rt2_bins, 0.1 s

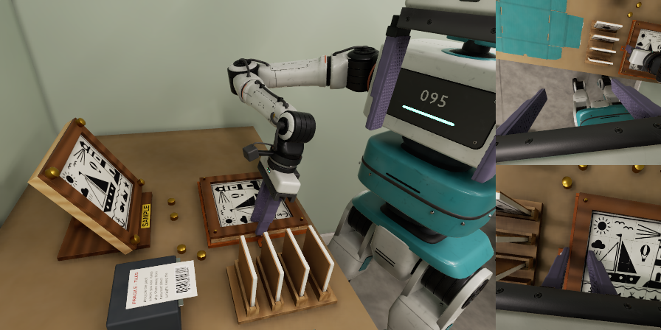R 397 -160 897, 22 -7 -97, -30 -95 0, 35. L 358 105 1237, 0 0 -100, 0 -100 0, 128. Base. Camera 708 259 1391, -46 -71 -53, -85 52 5

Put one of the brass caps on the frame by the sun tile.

0 128 128 136 128 128 128 184 128 128 128 128 128 128 0 128 128 128
